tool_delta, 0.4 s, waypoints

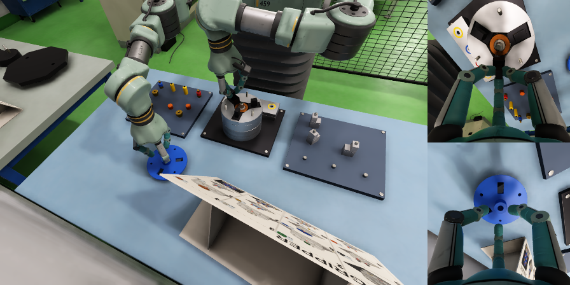R -212 528 378, 0 100 0, 100 0 9, 39, tips 0 -28 147, 24 14 147, -24 14 147. L 8 459 545, 13 99 1, -39 6 -92, 9, tips 0 13 146, 12 -6 146, -9 -5 144. Base. Camera 590, -8 79 60, 99 10 0

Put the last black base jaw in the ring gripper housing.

R500500500500500500501t500500500i500500500m500500500 L502499506496490500491t501487493i486512490m507505496 B500500500
